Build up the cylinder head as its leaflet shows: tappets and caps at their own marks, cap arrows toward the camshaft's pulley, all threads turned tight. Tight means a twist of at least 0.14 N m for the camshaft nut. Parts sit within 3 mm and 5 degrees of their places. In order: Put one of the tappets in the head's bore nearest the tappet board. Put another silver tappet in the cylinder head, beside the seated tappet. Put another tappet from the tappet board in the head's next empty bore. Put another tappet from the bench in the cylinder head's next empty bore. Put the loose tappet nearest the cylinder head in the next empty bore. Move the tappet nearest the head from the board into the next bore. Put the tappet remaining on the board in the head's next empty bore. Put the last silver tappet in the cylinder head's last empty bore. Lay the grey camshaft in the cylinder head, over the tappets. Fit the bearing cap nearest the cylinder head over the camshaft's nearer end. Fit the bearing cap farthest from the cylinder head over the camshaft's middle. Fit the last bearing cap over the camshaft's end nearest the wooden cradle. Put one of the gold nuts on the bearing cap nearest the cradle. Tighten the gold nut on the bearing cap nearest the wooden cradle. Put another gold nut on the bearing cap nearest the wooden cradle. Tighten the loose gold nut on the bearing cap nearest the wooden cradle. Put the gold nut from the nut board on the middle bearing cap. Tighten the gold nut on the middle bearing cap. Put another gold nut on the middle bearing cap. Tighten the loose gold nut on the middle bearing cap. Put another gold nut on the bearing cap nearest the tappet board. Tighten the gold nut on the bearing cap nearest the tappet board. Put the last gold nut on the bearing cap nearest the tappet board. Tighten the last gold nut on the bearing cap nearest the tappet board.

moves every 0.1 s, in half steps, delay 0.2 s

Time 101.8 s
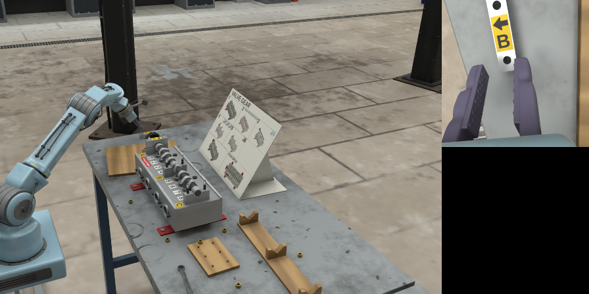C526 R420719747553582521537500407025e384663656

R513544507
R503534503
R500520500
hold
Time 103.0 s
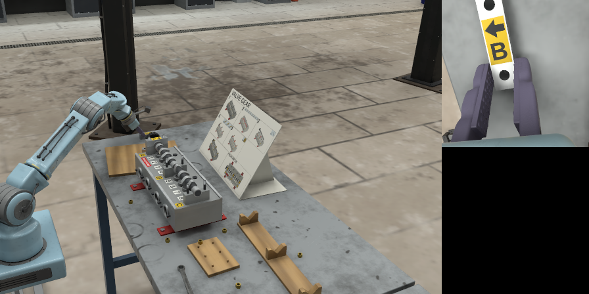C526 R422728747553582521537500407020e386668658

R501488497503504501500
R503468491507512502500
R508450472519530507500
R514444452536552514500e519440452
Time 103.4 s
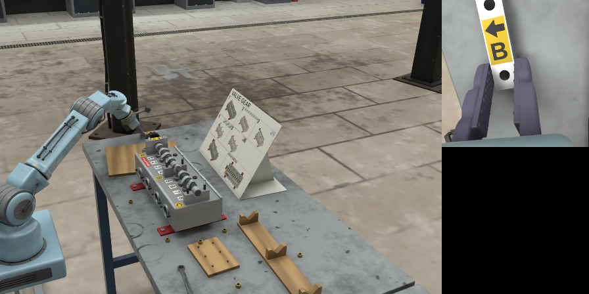C526 R422727747553582521535501406019e386668658

R520446437545568517500e523434438
R522444430550576520500e519430433
R519444427550580520500e510432432
R521444426550580520500
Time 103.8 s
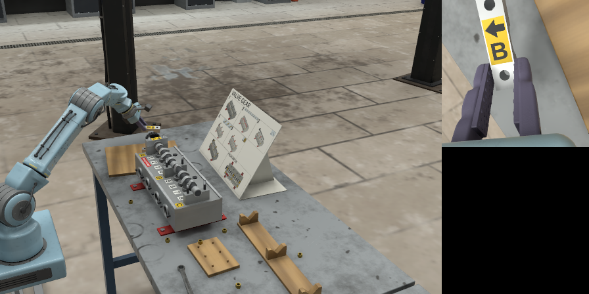C526 R426715736553582522493530405019e389656648

R523442426553582521500
R523440426553582521500
R523442426551582522500
R523442426553582521500
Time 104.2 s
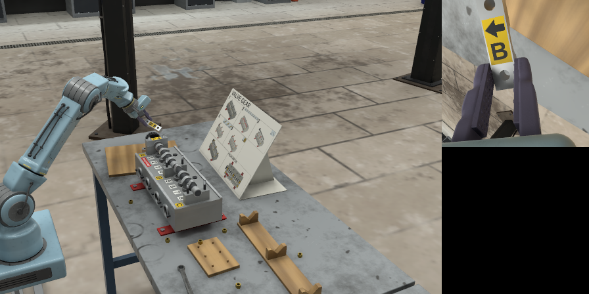C526 R431702720553582522438556445019e390642633

R523442426553582521500e487454431
R523442426553582521500
R523442426551582524500
R523440426553582523500
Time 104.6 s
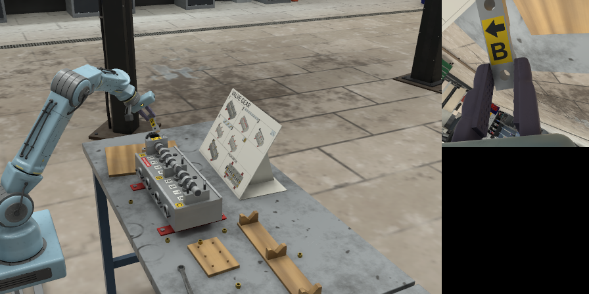C526 R435690704553582522415551514019e387630618

R524444428551580522500
R523444426551582522500
R523446426553582521500
R523456426553582521500
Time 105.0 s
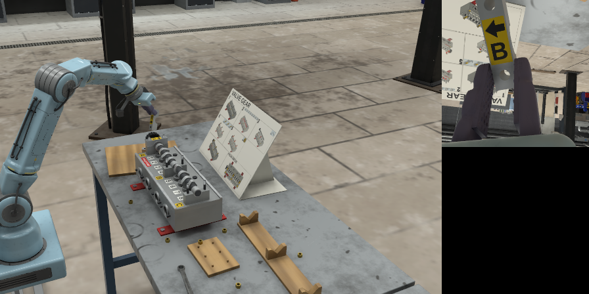C526 R440677687553582523438519577019e381622605

R525470425553582523500
R523486426551580524500
R523498426551580524500
R521506426551580522500
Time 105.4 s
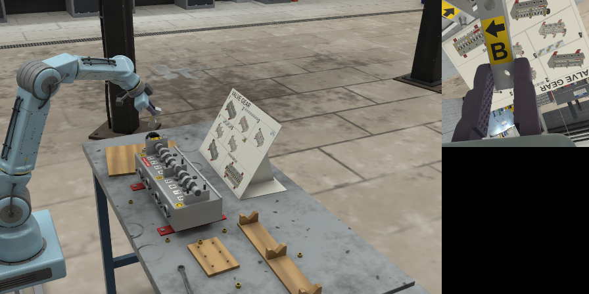C526 R445669671553582523496475597019e372616595

R521510426551580522500
R522514424553582523500
R522514424553582523500
R522516424553582523500
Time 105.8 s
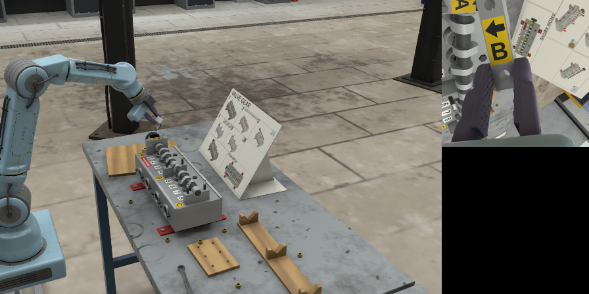C526 R450670655553581524554446565019e366613589

R523514426551580524500
R523516426551580524500
R522516424551582524500
R521514426551580524500
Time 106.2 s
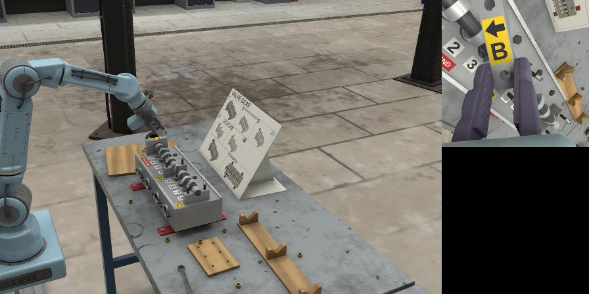C526 R455674638553581524584446497019e362612585

R521516426551580524500
R521516426551578522500
R518520436546570519500
R513526454532550515500
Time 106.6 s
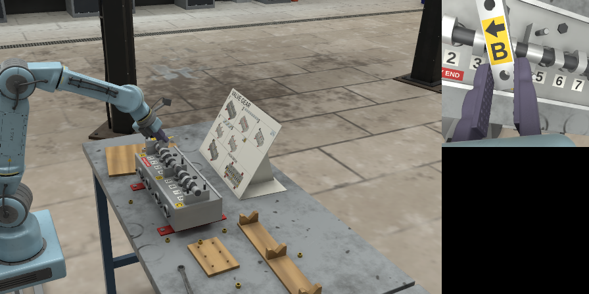C526 R460678622552582524569476432019e361612582

R508526470519532509500
R504514486509514503500
hold
hold
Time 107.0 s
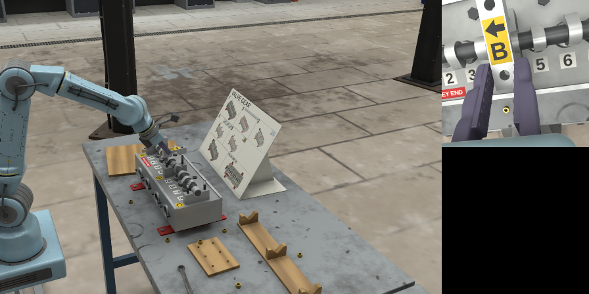C526 R463683613553581525543499410019e363612581

R501510502
R499520503e511502495
R501528502
R499532498
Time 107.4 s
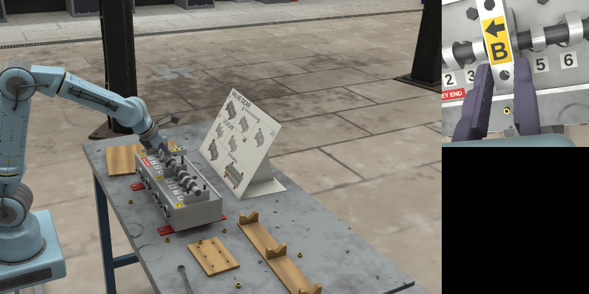C526 R463684613553581525543500410019e363612581

R499536503
R498530501
R500518500
R500506500501500502500
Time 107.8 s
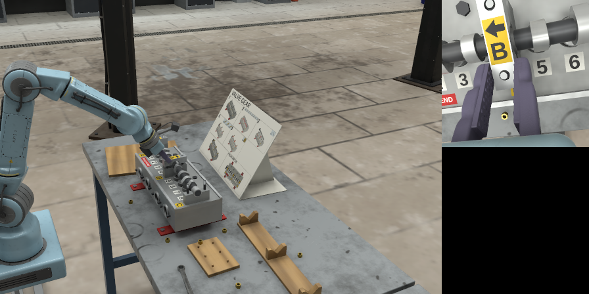C526 R463691613553581525543499410019e366613580

hold
hold
R500502500498500501510
R500502500500500500506
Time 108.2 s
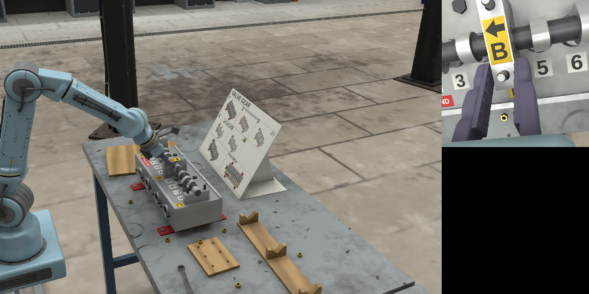C526 R463692613552582525543500410019e367613580

R500502500500500500500
hold
R501494502
R501472497
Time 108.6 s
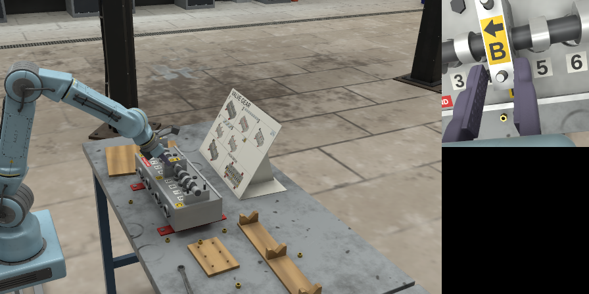C526 R463693613552582525543499410025e367613580

R502450499
R496450514492490500500
R488468535483476499500
R475484568470454499500
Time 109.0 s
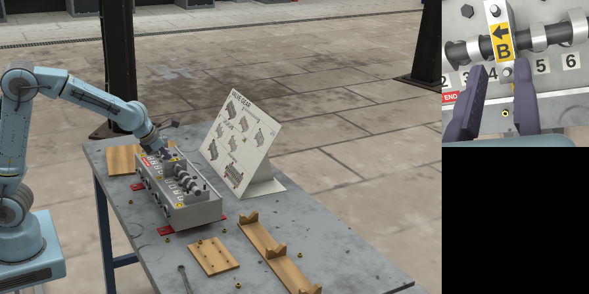C526 R463685614552582525544499410025e365613580

R464492593458438498500
R459496611454426500500
R459498611456422501500
R458498614457418503500
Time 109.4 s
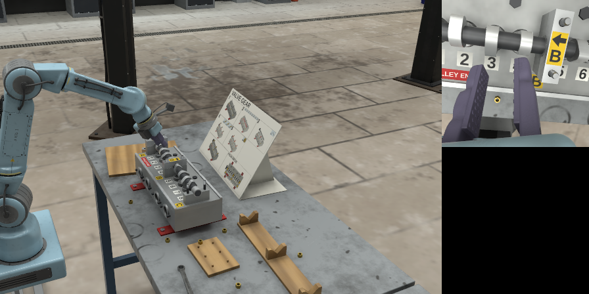C526 R457682630544587521574478436025e365613583

R458498614459420504500e549518537
R456498616464416505500e555524542
R460504613466416506500
R457520612469416508500
